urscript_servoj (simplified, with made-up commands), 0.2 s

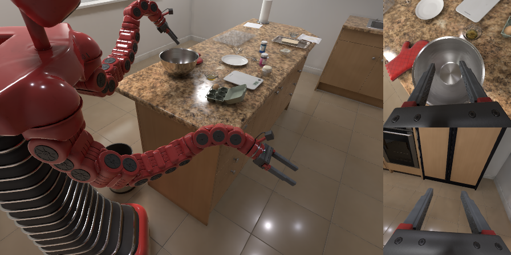R joints 10 17 -18 18 115 23 31, 825 -252 1001, 77 -54 -35, -57 -82 0, 59. L joints 68 33 -1 12 34 -38 139, 525 700 1146, 63 16 -76, 9 -99 -14, 52. Torso joints 590. Camera 386 -667 1602, 14 75 -64, 99 -16 3
right: servoj([0.1791, 0.3021, -0.3183, 0.3203, 2.0009, 0.3947, 0.5405])
right: rq_move(66)
left: servoj([1.1948, 0.5685, -0.0188, 0.2113, 0.5984, -0.6636, 2.4295])
left: rq_move(90)
set_torso([0.590])

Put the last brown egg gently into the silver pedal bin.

left: servoj([1.2535, 0.5712, -0.1278, 0.1952, 0.5986, -0.6440, 2.4388])
set_torso([0.591])
